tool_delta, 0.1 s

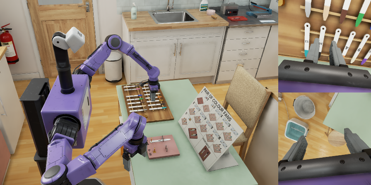R -8 858 739, 0 100 0, 66 0 75, 94. L 104 1035 1457, 0 100 -1, -17 1 98, 28. Base. Camera 1910, 1 56 83, 100 -1 0

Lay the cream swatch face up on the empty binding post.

R500500500500500500500 L493562502499500500500 B500500500
